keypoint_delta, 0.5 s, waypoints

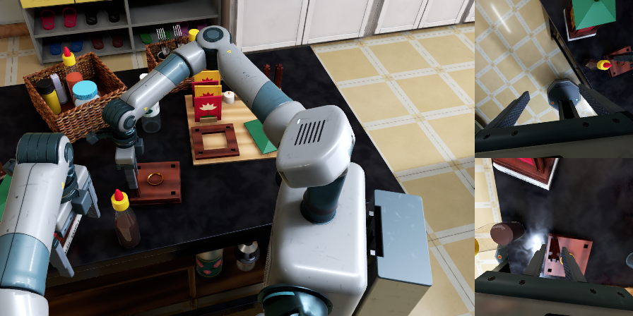R -270 1075 864, 0 100 0, -9 0 100, 40. L -285 810 487, 0 100 0, 16 0 99, 128. Base. Camera 1188, 3 75 67, 100 -4 0

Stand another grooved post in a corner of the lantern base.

R510423515501501495501501504 L500500500500501500500501500 B500500500
